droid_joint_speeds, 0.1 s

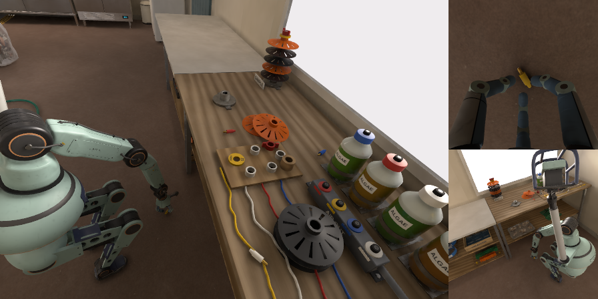R joints -4 110 46 -10 4 142, 395 43 41, 10 1 -99, -61 -79 -7, 30, tips 0 -23 146, 20 12 146, -20 11 146. Torso joints 26. Base. Camera 100 -731 1324, 51 53 -67, 78 -62 10

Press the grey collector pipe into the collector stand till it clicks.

[-0.01, 0.20, -0.25, -0.50, -0.04, 0.45, 0.78, 0.000, 0.000, 0.000, 0.000, 0.000, 0.000, 0.000, 0.000, 0.000, 0.000, 0.000, 0.000, 0.00]
